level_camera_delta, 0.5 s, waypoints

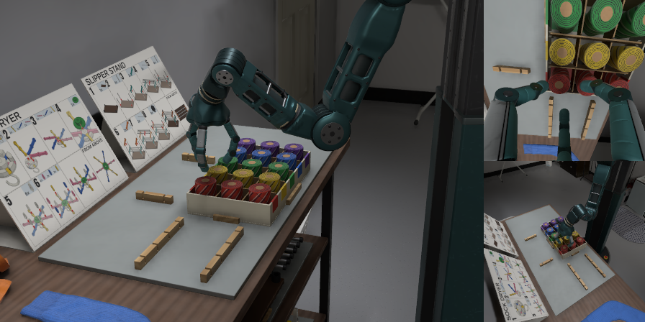R -88 586 1413, -1 100 0, 70 1 -71, 59, tips 0 -38 153, 33 19 153, -33 19 153. Base. Camera 729, -1 39 92, 100 2 0

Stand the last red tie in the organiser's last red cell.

R537468499500500499499t500500500i500499500m500500500 B500500500
